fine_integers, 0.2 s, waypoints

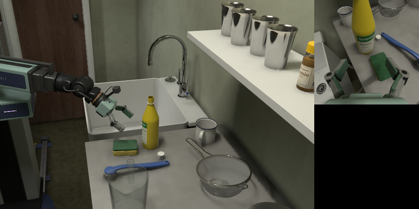R 388 600 97, 39 70 -60, 87 -49 0, 96. Base. Camera 1453 413 770, -84 24 -48, 27 96 2
38755,59979,9659,-21336,-12428,-10582,9599,0,0,0

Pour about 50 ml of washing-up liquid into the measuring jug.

40685,64282,8783,-21307,-12473,-10679,9600,-11,-4,0
